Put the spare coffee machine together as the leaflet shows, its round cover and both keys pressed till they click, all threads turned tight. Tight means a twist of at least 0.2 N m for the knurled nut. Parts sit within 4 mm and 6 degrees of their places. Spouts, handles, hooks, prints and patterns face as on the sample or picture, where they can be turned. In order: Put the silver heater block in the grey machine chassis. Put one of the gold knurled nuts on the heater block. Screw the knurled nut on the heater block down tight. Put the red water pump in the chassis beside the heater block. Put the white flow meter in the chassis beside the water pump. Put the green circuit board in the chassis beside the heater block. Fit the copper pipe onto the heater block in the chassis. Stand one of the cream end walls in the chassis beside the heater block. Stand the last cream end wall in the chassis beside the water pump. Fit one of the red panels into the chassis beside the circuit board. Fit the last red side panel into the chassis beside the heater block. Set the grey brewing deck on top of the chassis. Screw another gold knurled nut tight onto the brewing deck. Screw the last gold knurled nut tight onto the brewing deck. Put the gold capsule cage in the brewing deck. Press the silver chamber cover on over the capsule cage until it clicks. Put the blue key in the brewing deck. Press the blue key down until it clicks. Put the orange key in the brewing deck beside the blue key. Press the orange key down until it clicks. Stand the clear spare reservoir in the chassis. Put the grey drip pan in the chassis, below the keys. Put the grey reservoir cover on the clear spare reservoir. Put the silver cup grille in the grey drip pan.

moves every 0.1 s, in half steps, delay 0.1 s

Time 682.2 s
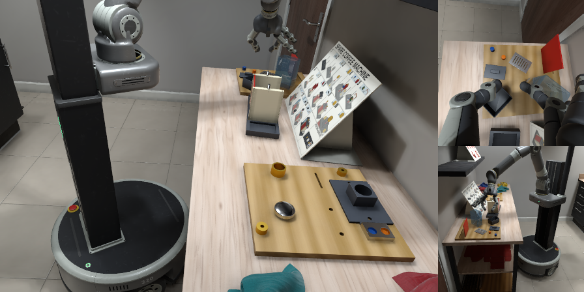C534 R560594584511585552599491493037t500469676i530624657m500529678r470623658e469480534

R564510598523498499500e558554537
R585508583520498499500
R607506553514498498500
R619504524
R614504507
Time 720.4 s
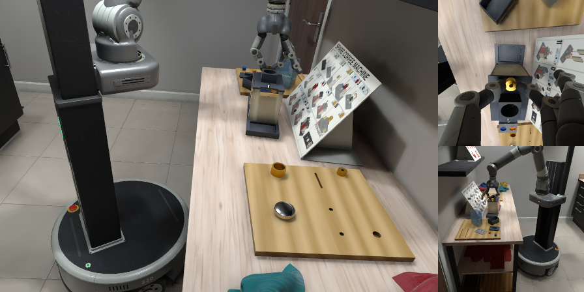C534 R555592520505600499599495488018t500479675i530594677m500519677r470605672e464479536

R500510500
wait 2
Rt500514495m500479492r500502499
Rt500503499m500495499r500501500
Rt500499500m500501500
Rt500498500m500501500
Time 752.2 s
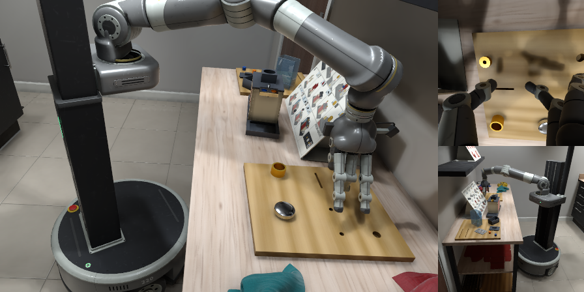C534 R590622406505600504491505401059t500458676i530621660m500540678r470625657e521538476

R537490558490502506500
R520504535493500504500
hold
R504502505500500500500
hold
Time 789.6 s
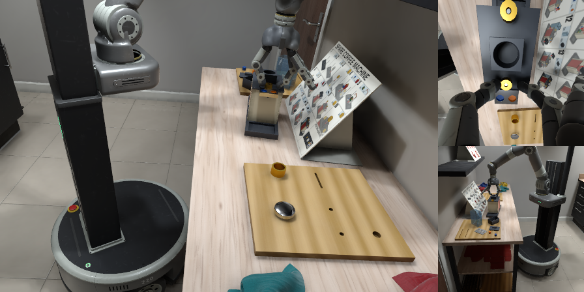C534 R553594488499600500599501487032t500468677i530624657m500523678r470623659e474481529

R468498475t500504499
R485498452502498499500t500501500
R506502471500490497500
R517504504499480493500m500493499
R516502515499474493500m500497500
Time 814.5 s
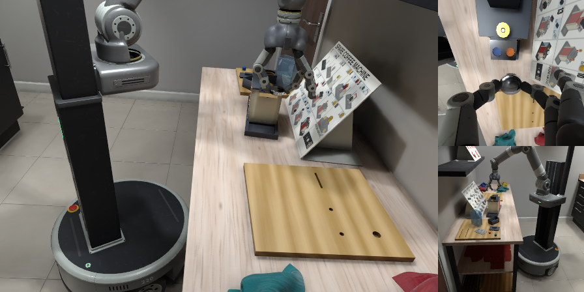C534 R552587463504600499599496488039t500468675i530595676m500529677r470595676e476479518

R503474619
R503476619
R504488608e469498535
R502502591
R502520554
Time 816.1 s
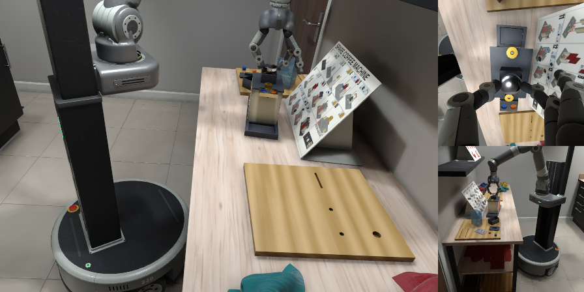C534 R552585503503600499599497488039t500468675i530595676m500529677r470595676e464477531

R502510499
R500510500
R500510500
R500504500
hold
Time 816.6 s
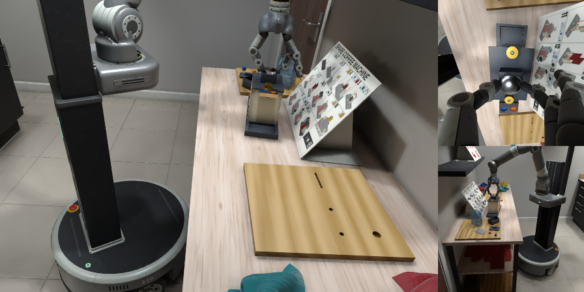C534 R552588503503600499599497488039t500468675i530595676m500529677r470595676e465478532

hold
R500510500
R498516501
R498520501
R498524501
R498524501
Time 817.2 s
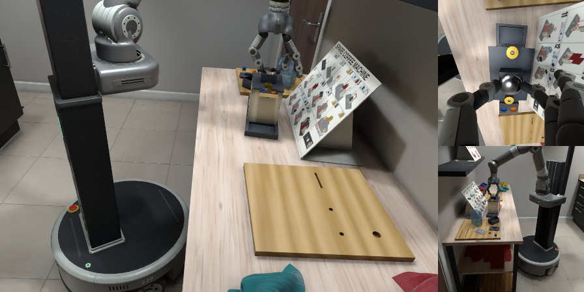C534 R552588503503600499599497488039t500468675i530595676m500530677r470595676e465478532

R500520500
R500510500
R500498500
R500496500
hold
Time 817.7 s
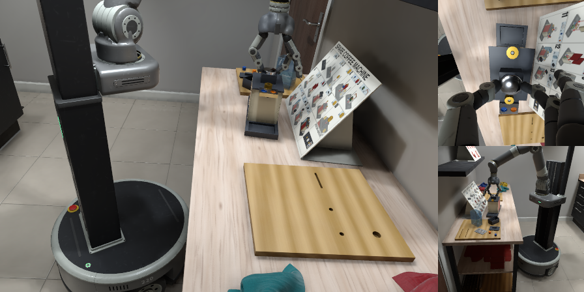C534 R552588503503600499599497488039t500468675i530595676m500530677r470595676e465478532

hold
Rt500517495m500474491
Rt500501500m500499500
Rt500499500m500501500
Rt500497500m500502500
Rt500497500m500502500
Rt500494500i500508496m500506500r500508496
Rt500494500i500517491m500506500r500516492
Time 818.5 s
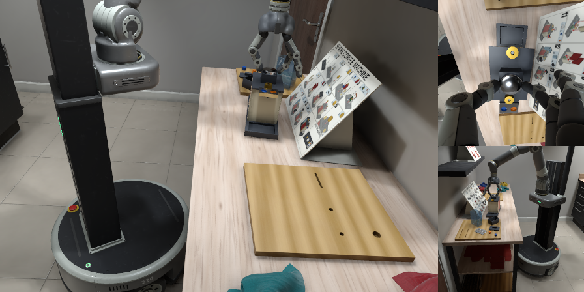C534 R552588503503600499599497488045t500465675i530595676m500533678r470595676e465478532

Ri500520488r500522488
Ri500519487r500519488
Rt500499501r500513490
R500494500i500510492
R500482500r500505496
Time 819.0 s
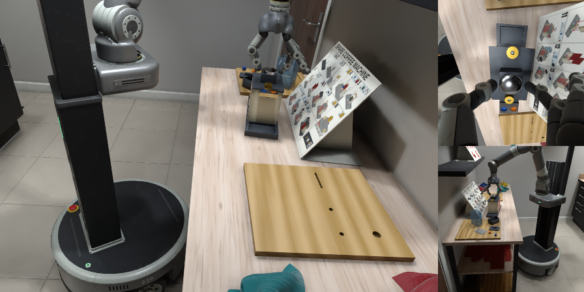C534 R552588503503600499599497488056t500459675i530618662m500539678r470619662e465478532

R498474501
R498474501r500505496
R500480500i500501499r500503497
hold
Rr500502498
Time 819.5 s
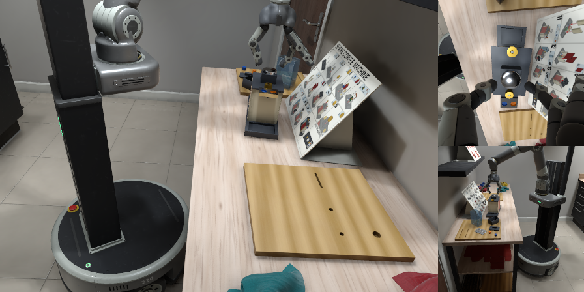C534 R552582503503600499599497488057t500459676i530624657m500539678r470623658e462476530

hold
Rr500504496
R500496506t500504499i500499500m500496500r500502498
R500488516500496500500t500514497i500496503m500480496r500499500
R498488541500492500500t500506499i500499500m500493499r500502498
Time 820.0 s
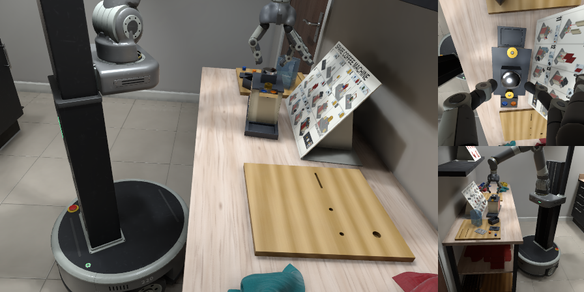C534 R552581504503600499599497488054t500460676i530624658m500537678r470622660e462476530

R495500573500486500500t500517496i500496503m500476493r500500499e481500521
R493510602499480498500t500495501i500503498m500509502r500505496
R493516617499478498500i500502499
R493518620500478500500i500503498m500516504r500508493
R493520620502478499500r500505496
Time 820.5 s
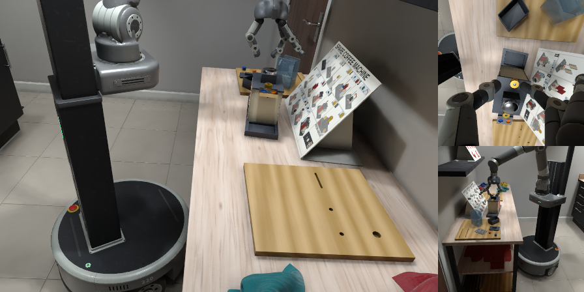C534 R551583529504600499600497505043t500466675i530624657m500532677r470621660e457476535

R493524620502478499500e491518539
R493526620502476499500e497524545
R493530620502476499500e501524544
R493536617503478500500e504528544
R492540616503478500500e506532547
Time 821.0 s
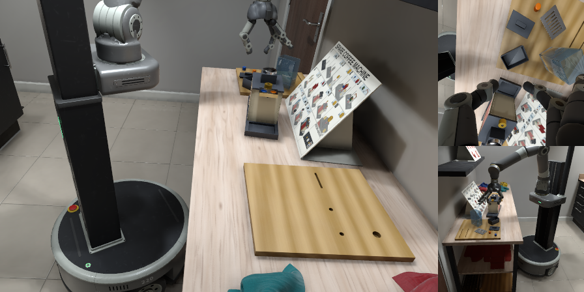C534 R548590562504600500596496527050t500463675i530625657m500536678r470625657e456482547

R494544616502478499500
R495548613502480499500
R493550612502480499500
R494552609503478497500
R494554609503478497500
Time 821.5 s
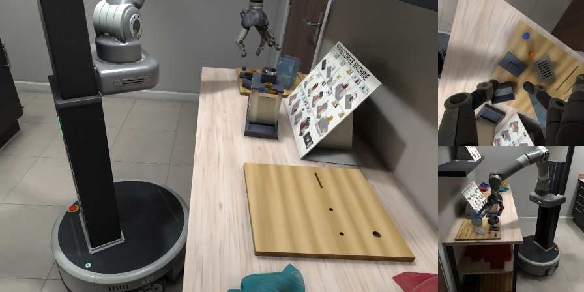C534 R546603595504600501588496547050t500462675i530625657m500536678r470625657e458493561

R495552605502480499500
R496550596503482500500e513556542
R498544571504488499500
R498536541503492497500
R503522516
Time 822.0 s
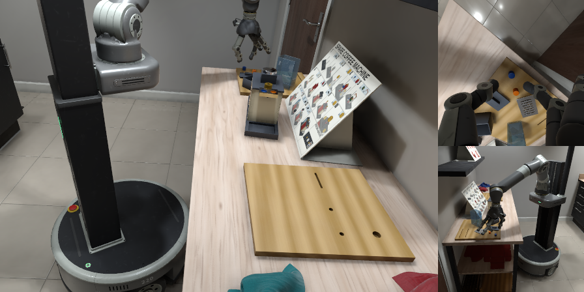C534 R544617620504600503580495560050t500462675i530625657m500536678r470625657e462508573

R503508503
hold
hold
hold
hold
hold
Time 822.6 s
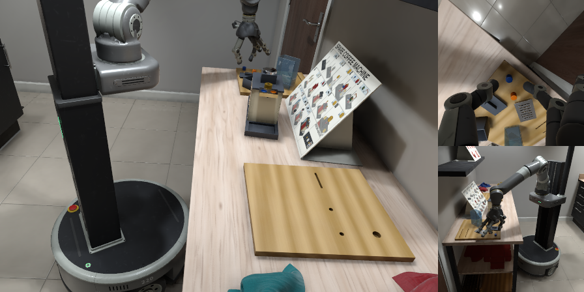C534 R545619621505600503579494561050t500462675i530625657m500536678r470625657e463510574

hold
R502510499t500507500m500492500
R502520496t500511500m500489500
R502528496t500511500m500489500
R502528499t500511500m500488500
R500524500t500511500m500489500
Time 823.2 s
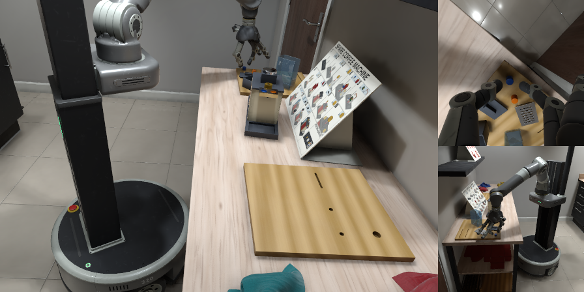C534 R545624620505600503579494561031t500472675i530625657m500526678r470625657e464511574

R500520500t500511500m500489500
Rt500505499i500499501m500493498r500498501
Rt500500501i500499500m500499500r500499500
Rt500507497i500498502m500486494r500497503
Rt500516493i500495504m500474488r500495504
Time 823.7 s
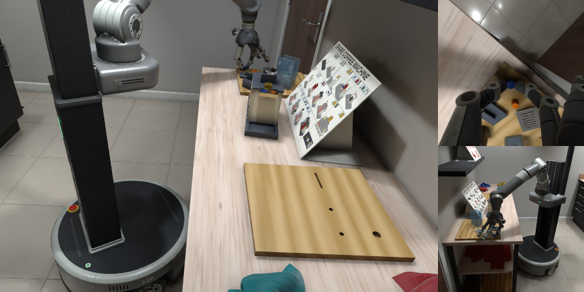C534 R545627620505600503579494561015t500479676i530623659m500517678r470623658e465513575

Rt500522490i500493506m500467483r500492506
R500500500i500491507m500469484r500492506
Ri500492506m500469484r500492506
Ri500493505r500492505
R500500500i500493504r500492505
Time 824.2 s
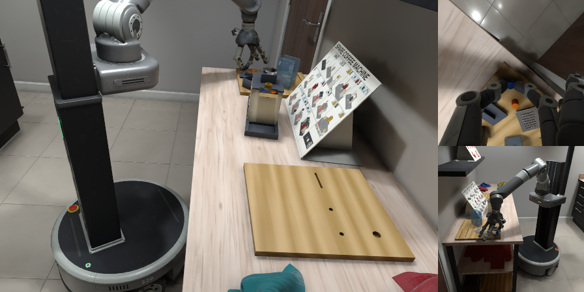C534 R545627620505600503579494561011t500481675i530613667m500515677r470613666e464513575

Ri500493504r500492505
Ri500494504r500492505
Ri500493504r500492504
R499498498i500494503r500491504
R499486493i500497502r500492504
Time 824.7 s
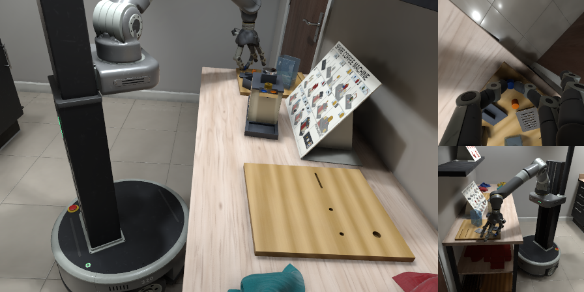C534 R545627620505600503579494561011t500481675i530603673m500515677r470601673e465513575

R497472481i500497501
R492458454500502500500
R487450430500504500500
R484442411500506500500i500497501e472434455
R483440398498506501500i500496501e471432448
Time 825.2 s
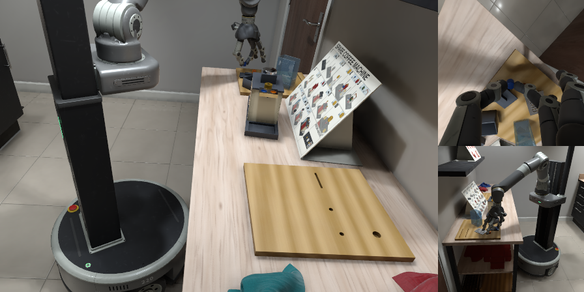C534 R543617608505600504580493559011t500481675i530598675m500515677r470594676e461503570

R482440397498504501500e473432441
R482438397498504501500e473436439
R482438394498506501500e472440434
R482440394498506501500e474444430
R484442392497504503500e474450427
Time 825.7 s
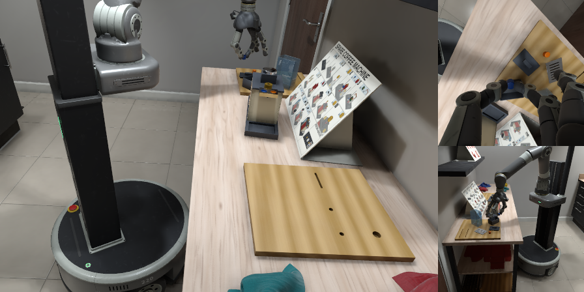C534 R538600579506600504583493555011t500481675i530594676m500515677r470594676e453484552

R485442391497504503500e474456424
R490446390498506501500
R494452386498506501500
R497458384496506501500
R501464382496506501500
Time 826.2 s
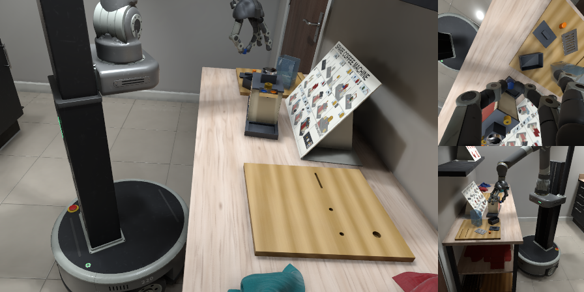C534 R535586548505600504586493551011t500481675i530594676m500515677r470594676e446471529

R506470381498506501500
R513476378498508501500
R519484378498508501500e506496476
R521490381497506500500e513500494
R523496383497506500500
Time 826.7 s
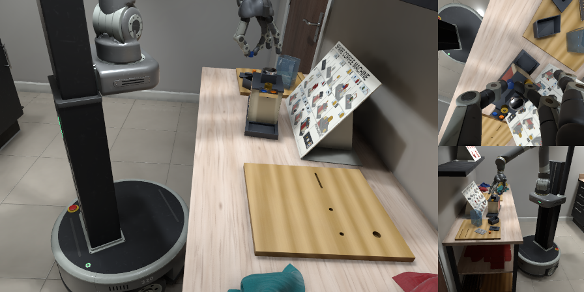C534 R538579515505600503589494546011t500481675i530594676m500515677r470594676e444467513

R524498381498508501500
R526504380498508501500
R525510386499506498500
R519532409499506498500
R513552436
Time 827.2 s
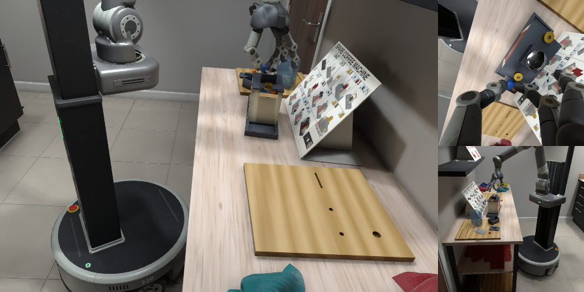C534 R544581483505600503591494540011t500481675i530594676m500515677r470594676e456470515

R508554469
R502540493e525512513
R498520501e509506513
hold
hold
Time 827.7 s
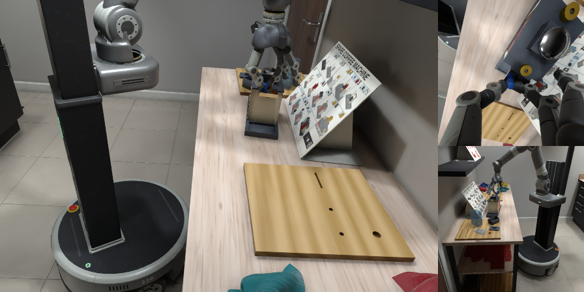C534 R546591477505600502592494539011t500481675i530594676m500515677r470594676e467475518

hold
hold
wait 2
R500502500
R500508500
R500512500498502501500
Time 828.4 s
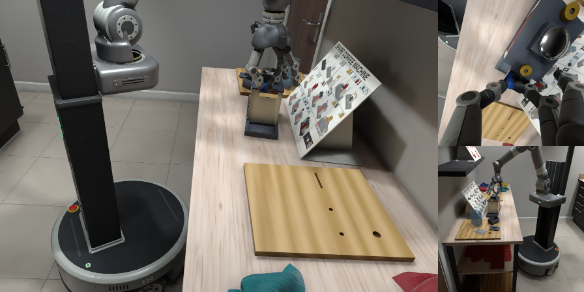C534 R546592477506600502592494539011t500481675i530594676m500515677r470594676e467475518

hold
R498502501
hold
hold
Rt500518492m500473487
Rt500508497m500488496
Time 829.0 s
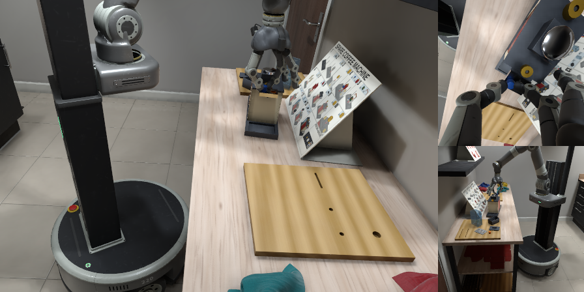C534 R545593477505600501592495539011t500481675i530594676m500515677r470594676e468475519

Rt500499500m500501500
Rt500498500m500502500
Rt500497500m500502499
Rt500496500m500502499
Ri500504498m500503500r500504498
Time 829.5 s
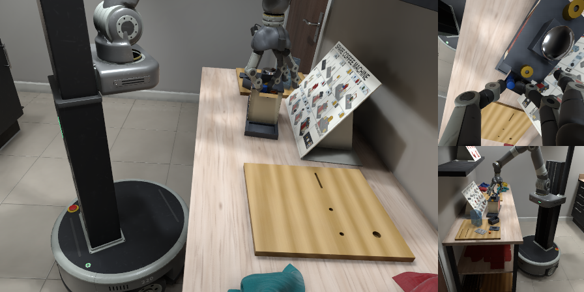C534 R545593477505600501592495539017t500478675i530594676m500518677r470594676e468475519

Ri500506498m500503500r500506497
Ri500517491m500503500r500516491
R500494500i500520489m500502501r500517490
R500488500i500519488m500502501r500516490
R500484500t500499501i500514490r500513491
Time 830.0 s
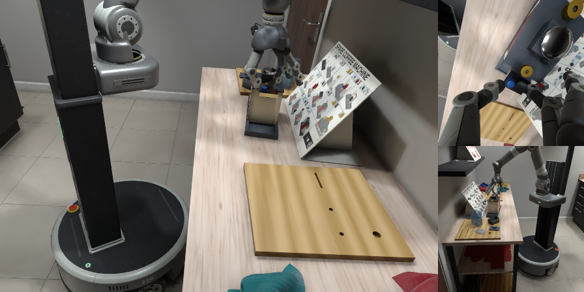C534 R546592477505600501592495539023t500476675i530612667m500522678r470610668e467475519

R500484500502500499500i500509493r500510493
R500490500r500508494
Ri500503497r500506495
Ri500502498
Ri500503497
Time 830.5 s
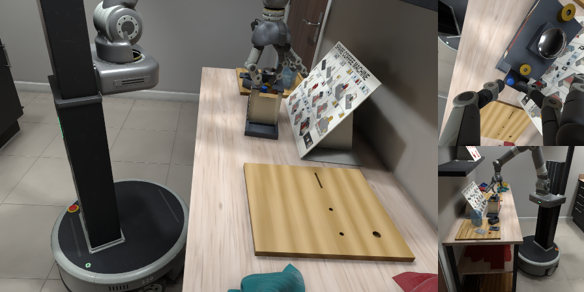C534 R545589477506600502592494539025t500475676i530622659m500523678r470623658e465474518

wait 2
Rt500506500i500503497m500495500
hold
Rt500506500m500495500
Rt500506500i500503497m500495500
Rt500506500m500495500
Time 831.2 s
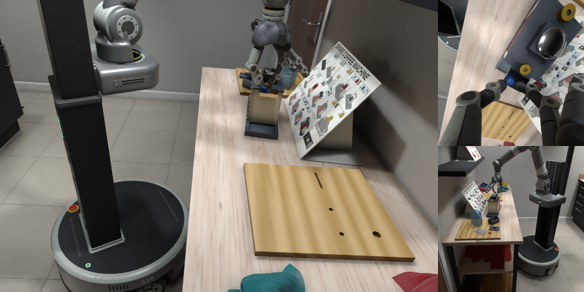C534 R545589477506600502592494539016t500480676i530621660m500518678r470625657e465474518

Rt500506500m500495500
Rt500506500m500495500
Rt500506500m500495500
Rt500505500m500495500
Rt500502499m500498499
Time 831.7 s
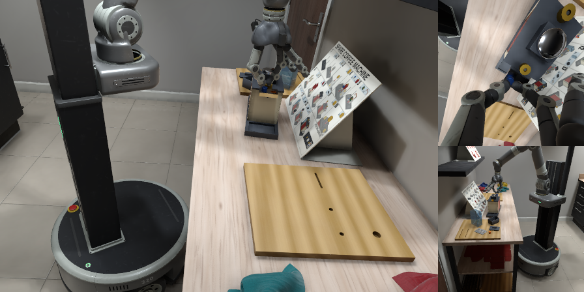C534 R545589477506600502592494539001t500487676i530621661m500511678r470625657e465474518

Rt500508496i500502498m500488494r500496503
Rt500516492i500499501m500476488r500493506
Rt500520490i500494505m500470484r500493506
Rt500514494i500489508m500479490r500492506
Rt500507497m500489495r500492506
R500502500t500500499i500491506m500498499r500492506
